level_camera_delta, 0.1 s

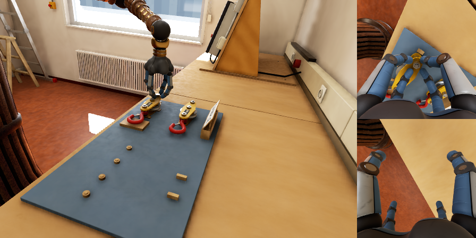R -423 163 -3, 1 100 -1, 2 -1 -100, 195, tips 0 -110 179, 109 0 179, 0 109 179, -109 0 179. L -68 385 976, -1 100 1, 49 0 87, 34, tips 0 27 179, 27 0 179, 0 -27 179, -27 0 179. Base. Camera 1416, 4 47 88, 100 -8 0

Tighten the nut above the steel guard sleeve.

R500500500i500500500m500500500 L500500500500500500491t500495500i495500500m500505500r504500500 B500500500
